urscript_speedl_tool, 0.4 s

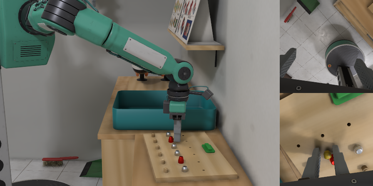R 118 400 1028, 0 100 0, -14 0 -99, 23. L -298 -7 2096, 0 100 0, 55 0 -84, 110. Base. Camera 431, 0 24 97, 100 0 0

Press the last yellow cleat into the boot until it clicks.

speedl(in_tool([0.001, 0.000, 0.004, 0.00, 0.00, 0.00]), a=5) # right
rq_move(201) # right
speedl(in_tool([0.000, 0.000, 0.000, 0.00, 0.00, 0.00]), a=5) # left
rq_move(0) # left
set_base([0.000, 0.000, 0.000])
